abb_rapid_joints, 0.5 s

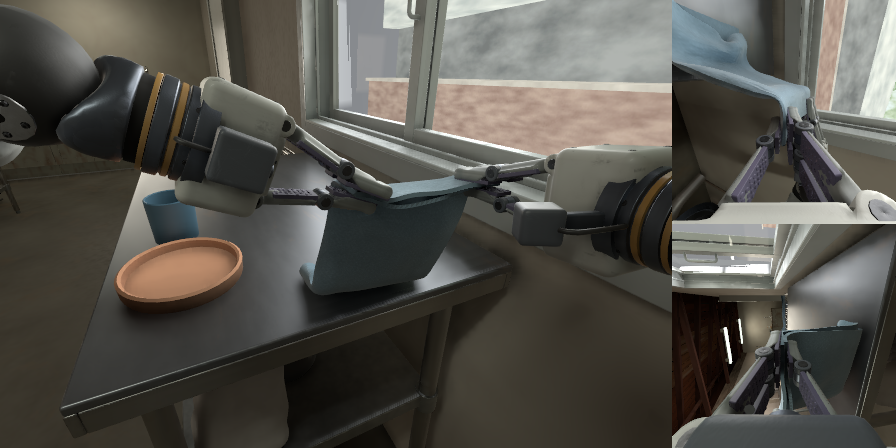R joints 119 44 100 124 37 46 -22, 500 3 181, 76 63 -15, -11 -10 -99, 6. L joints 136 69 101 133 92 49 122, 408 109 187, 64 -65 -41, 30 -29 91, 5. Torso joints 392. Head 21 25. Camera 142 33 285, 85 32 -43, 35 -94 0
T_ROB_R: MoveAbsJ [119.4,43.7,100.0,124.3,36.8,46.2,-22.2], vmax, fine, tool0;
T_ROB_R: g_MoveTo 5.6;
T_ROB_L: MoveAbsJ [135.8,69.4,101.3,132.7,92.0,49.1,121.8], vmax, fine, tool0;
T_ROB_L: g_MoveTo 5.4;
Set_torso [391.7];
Set_head [20.6,25.3];

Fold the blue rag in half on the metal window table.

T_ROB_R: MoveAbsJ [135.3,43.0,102.1,115.5,62.9,47.4,-34.7], vmax, fine, tool0;
T_ROB_R: g_MoveTo 0.3;
T_ROB_L: MoveAbsJ [145.3,62.3,106.3,122.4,100.8,55.7,121.7], vmax, fine, tool0;
T_ROB_L: g_MoveTo 0.0;
Set_torso [392.6];
